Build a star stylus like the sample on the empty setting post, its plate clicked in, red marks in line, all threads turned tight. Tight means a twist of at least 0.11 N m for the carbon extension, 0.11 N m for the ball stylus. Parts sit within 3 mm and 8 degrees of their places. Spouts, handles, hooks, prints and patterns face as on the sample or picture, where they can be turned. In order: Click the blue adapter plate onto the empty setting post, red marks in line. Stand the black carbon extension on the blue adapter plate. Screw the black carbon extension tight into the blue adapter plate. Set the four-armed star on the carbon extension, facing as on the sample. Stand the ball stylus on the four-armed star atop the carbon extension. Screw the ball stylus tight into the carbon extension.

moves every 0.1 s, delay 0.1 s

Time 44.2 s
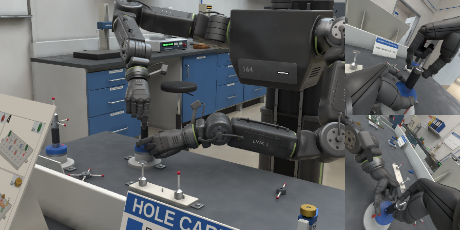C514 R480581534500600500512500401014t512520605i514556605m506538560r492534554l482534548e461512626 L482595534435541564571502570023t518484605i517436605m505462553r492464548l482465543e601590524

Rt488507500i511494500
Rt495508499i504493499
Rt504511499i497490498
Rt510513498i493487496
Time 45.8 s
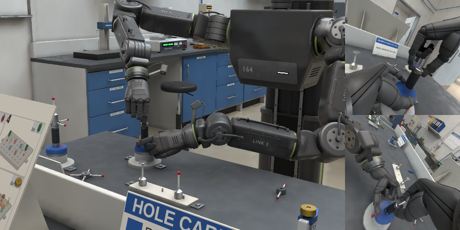C514 R480581535500600500512500401008t511524605i513552606m506538560r492534554l482534548e461512626 L482595534435541564571502570023t518484605i517436605m505462553r492464548l482465543e601590524

Rt500497500i501504500
Rt494499500i506502500
Rt489503500i511497500
R499501500t487506500i512494500
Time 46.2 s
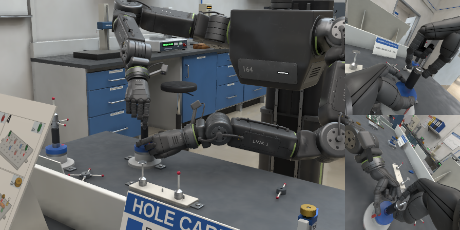C514 R480581534500600500512500401014t509521605i516556605m506538560r492534554l482534548e461512626 L482595534435541564571502570023t518484605i517436605m505462553r492464548l482465543e601590524

Rt492507499i507493499
Rt501510499i500491498
Rt508513499i494488497
Rt511513498i493487496
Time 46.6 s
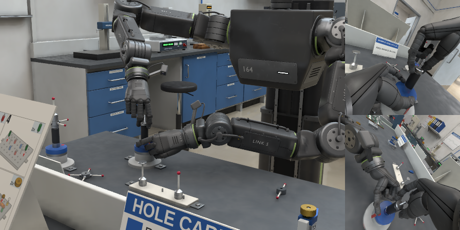C514 R480581534500600500512500401001t501529605i525548605m506538560r492534554l482534548e461512626 L482595534435541564571502570023t518484605i517436605m505462553r492464548l482465543e601590524

Rt511507500i495490497
Rt511507499i495490496
Rt511507498
Rt511508497i494490495
